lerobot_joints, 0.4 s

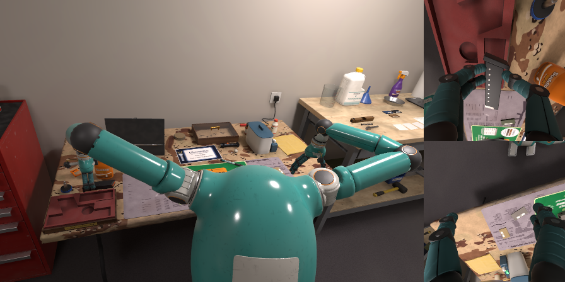R joints 124 107 -89 132 107 -86 -40, 371 -326 192, 0 0 -100, 1 100 0, 126, tips 0 -75 145, 12 74 146, -12 74 147. L joints 57 129 -73 95 -52 56 -8, 300 646 110, 0 1 -100, 96 27 0, 26, tips 0 22 145, 12 -21 146, -12 -22 146. Torso joints 384. Base. Camera -585 216 943, 84 -7 -54, -2 -100 9
{"right_j1.pos": 124.4, "right_j2.pos": 107.1, "right_j3.pos": -88.9, "right_j4.pos": 131.5, "right_j5.pos": 107.0, "right_j6.pos": -85.7, "right_j7.pos": -39.8, "right_grip.pos": 100, "right_thumb_x.pos": 0.0, "right_thumb_y.pos": -75.2, "right_thumb_z.pos": 145.4, "right_index_x.pos": 11.5, "right_index_y.pos": 74.0, "right_index_z.pos": 146.4, "right_middle_x.pos": -11.5, "right_middle_y.pos": 73.7, "right_middle_z.pos": 146.7, "left_j1.pos": 56.8, "left_j2.pos": 129.3, "left_j3.pos": -73.2, "left_j4.pos": 95.3, "left_j5.pos": -52.1, "left_j6.pos": 55.6, "left_j7.pos": -8.3, "left_grip.pos": 21, "left_thumb_x.pos": 0.0, "left_thumb_y.pos": 21.6, "left_thumb_z.pos": 144.7, "left_index_x.pos": 11.5, "left_index_y.pos": -21.5, "left_index_z.pos": 145.8, "left_middle_x.pos": -11.5, "left_middle_y.pos": -21.8, "left_middle_z.pos": 146.2, "t1.pos": 384.2, "forward.pos": 0.0, "left.pos": 0.0, "turn_left.pos": 0.0}

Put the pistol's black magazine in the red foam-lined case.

{"right_j1.pos": 124.4, "right_j2.pos": 107.0, "right_j3.pos": -88.9, "right_j4.pos": 131.5, "right_j5.pos": 106.9, "right_j6.pos": -85.8, "right_j7.pos": -39.7, "right_grip.pos": 100, "right_thumb_x.pos": 0.0, "right_thumb_y.pos": -74.9, "right_thumb_z.pos": 145.6, "right_index_x.pos": 11.5, "right_index_y.pos": 74.1, "right_index_z.pos": 146.4, "right_middle_x.pos": -11.5, "right_middle_y.pos": 73.6, "right_middle_z.pos": 146.8, "left_j1.pos": 56.0, "left_j2.pos": 127.8, "left_j3.pos": -75.7, "left_j4.pos": 93.6, "left_j5.pos": -51.2, "left_j6.pos": 53.5, "left_j7.pos": -9.2, "left_grip.pos": 9, "left_thumb_x.pos": 0.0, "left_thumb_y.pos": 1.6, "left_thumb_z.pos": 136.7, "left_index_x.pos": 11.5, "left_index_y.pos": -5.9, "left_index_z.pos": 140.8, "left_middle_x.pos": -11.5, "left_middle_y.pos": -5.2, "left_middle_z.pos": 140.3, "t1.pos": 384.2, "forward.pos": -0.1, "left.pos": 0.0, "turn_left.pos": 0.0}
